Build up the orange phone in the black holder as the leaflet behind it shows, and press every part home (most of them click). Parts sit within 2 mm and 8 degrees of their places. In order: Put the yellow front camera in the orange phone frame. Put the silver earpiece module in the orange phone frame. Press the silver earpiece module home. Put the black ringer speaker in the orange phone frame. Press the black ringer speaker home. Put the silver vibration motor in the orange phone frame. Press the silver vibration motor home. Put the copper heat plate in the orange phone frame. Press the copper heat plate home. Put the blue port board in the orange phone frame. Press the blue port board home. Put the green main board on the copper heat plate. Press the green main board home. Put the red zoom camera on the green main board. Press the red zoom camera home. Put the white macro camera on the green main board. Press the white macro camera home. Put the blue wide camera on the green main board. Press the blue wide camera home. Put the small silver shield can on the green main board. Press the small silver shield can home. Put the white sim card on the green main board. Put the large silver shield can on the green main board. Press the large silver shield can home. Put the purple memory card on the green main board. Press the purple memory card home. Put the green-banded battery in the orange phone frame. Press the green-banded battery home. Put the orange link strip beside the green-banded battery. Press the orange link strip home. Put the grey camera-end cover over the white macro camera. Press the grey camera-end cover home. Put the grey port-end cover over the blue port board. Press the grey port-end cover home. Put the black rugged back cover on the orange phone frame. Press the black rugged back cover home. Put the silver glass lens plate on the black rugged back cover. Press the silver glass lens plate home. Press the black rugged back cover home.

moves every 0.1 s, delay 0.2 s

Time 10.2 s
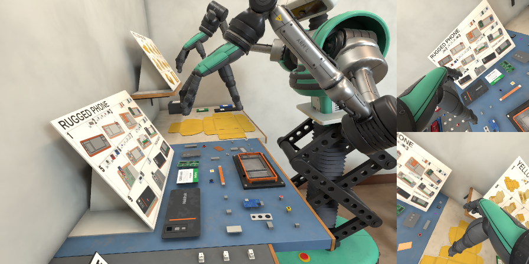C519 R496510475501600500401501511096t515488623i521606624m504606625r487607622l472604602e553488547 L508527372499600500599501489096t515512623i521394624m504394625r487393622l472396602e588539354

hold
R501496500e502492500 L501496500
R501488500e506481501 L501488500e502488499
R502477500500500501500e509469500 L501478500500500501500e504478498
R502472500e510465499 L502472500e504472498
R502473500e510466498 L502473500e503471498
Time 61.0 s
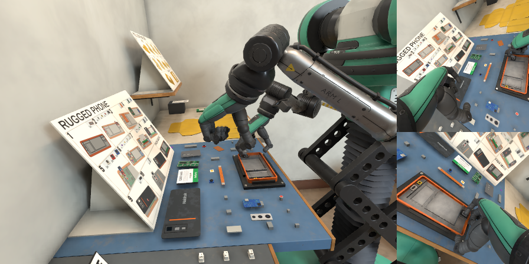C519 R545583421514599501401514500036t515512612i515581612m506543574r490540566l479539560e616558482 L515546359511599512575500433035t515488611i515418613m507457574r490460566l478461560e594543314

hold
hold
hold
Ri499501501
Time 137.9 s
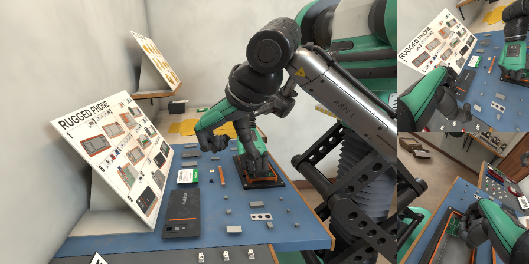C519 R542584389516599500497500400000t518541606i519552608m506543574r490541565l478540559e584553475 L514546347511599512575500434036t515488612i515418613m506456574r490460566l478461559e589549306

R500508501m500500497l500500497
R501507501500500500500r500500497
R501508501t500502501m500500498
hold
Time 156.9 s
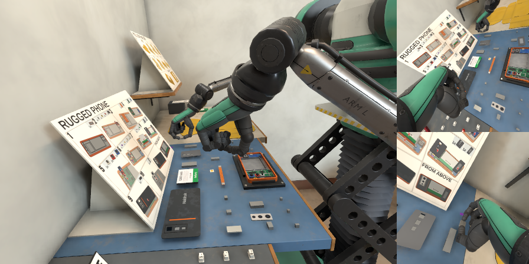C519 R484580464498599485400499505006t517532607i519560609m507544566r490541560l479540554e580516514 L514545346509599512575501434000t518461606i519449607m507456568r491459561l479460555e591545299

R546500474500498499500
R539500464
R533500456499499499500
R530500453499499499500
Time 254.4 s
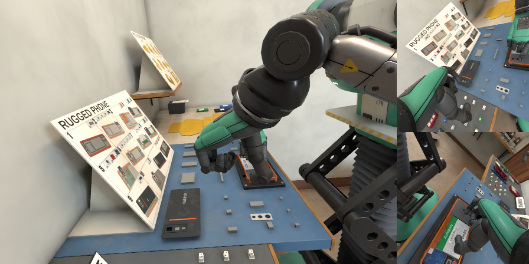C519 R541579400501599514503514401036t515512612i515582613m506544574r490540566l479539560e590543479 L514547329511599511575499434036t515488612i515418613m506457574r490460566l478460559e594531266

B481513502
B490507501
hold
hold
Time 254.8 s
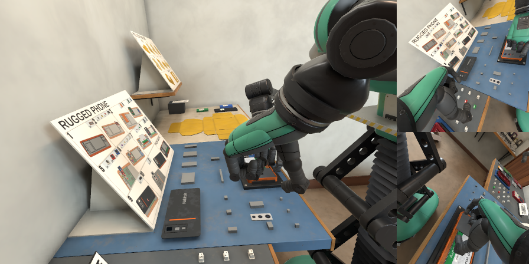C519 R551578393499599515503515401036t515512612i515582613m506544574r490540566l479539560e597543474 L524546321509599512576501434036t515488612i515418613m507457574r490460566l478460559e602531261

hold
hold
hold
hold
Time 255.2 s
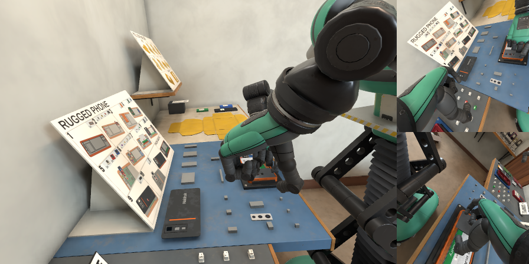C519 R549579395500599514503514401036t515512612i515582613m506544574r490540566l479539560e597543474 L522546323510599511575500434036t515488612i515418613m506457574r490460566l478460559e602531261

hold
R499500502500501500500
R499495506500506500500
R500491512500513500500
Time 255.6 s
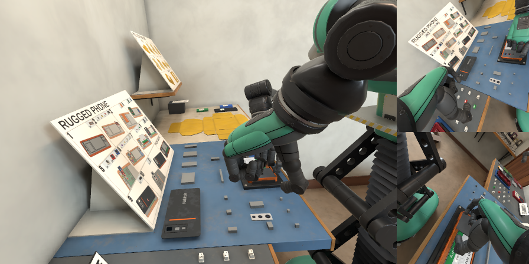C519 R549579395500599515503515401036t515512612i515582613m506544574r490540566l479539560e597543474 L522546323510599511576500434036t515488612i515418613m506457574r490460566l478460559e602531261

R500492520500517500500
R499496526501519500500
R498500529501520500500
R498501529501520500500
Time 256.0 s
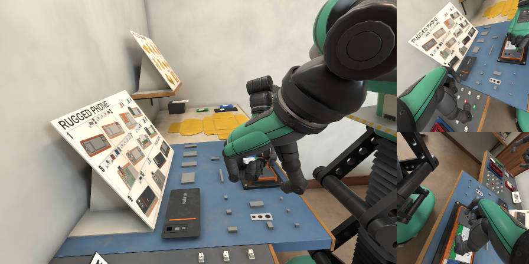C519 R549576402503599515482515403036t515512612i515582613m506544574r490540566l479539560e603539480 L523546322510599511575500434036t515488612i515418613m507457574r490460566l478460559e602531261

R499501528500520500500
R499501528500520499500
R499501529501520499500
R499502530501520500500e522484510
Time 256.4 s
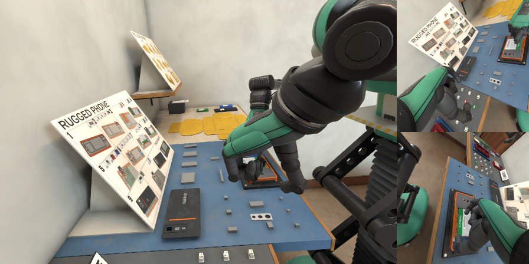C519 R548576413507599513455515412036t515512612i515582613m506544574r490540566l479539560e612531487 L523546323510599511575500434036t515488612i515418613m507457574r490460566l478460559e602531261

R499502529501519500500
R499501529501519500500
R499500529501520500500
R499501529501520499500
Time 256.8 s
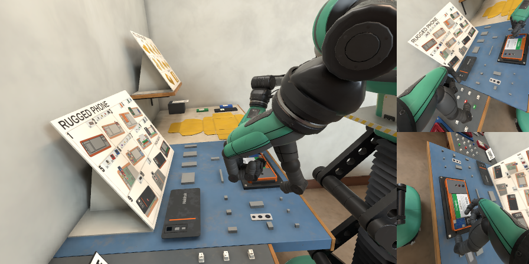C519 R547577425511599512433516428036t515512612i515582613m506544574r490540566l479539560e621525491 L523546323510599511576500434036t515488612i515418613m507457574r490460566l478460559e602531261

R499502529501520499500
R499501529501520499500
R499501529501520500500
R499501529501519500500
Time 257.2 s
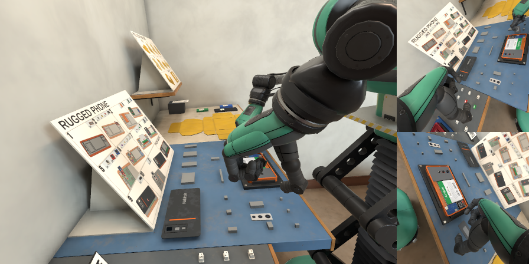C519 R546577436515599508415517450036t515512612i515582613m506544574r490540566l479539560e630524491 L523546323510599511575500434036t515488612i515418613m506457574r490460566l478460559e602531261

R499502529501519500500
R500503528501520499500
R500505527501520499500
R499508524500518499500
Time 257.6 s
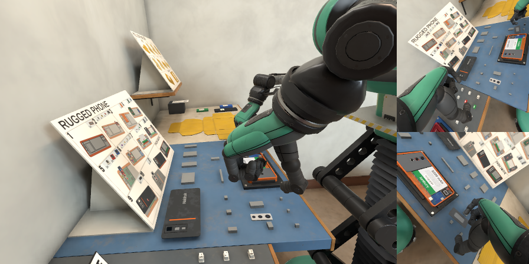C519 R545578448517599505405517475036t515512612i515582613m506544574r490540566l479539560e638526487 L523546323510599511575500434036t515488612i515418613m507457574r490460566l478460559e602531261

R499511516500515500500
R500512507501512500500
R500509501
hold
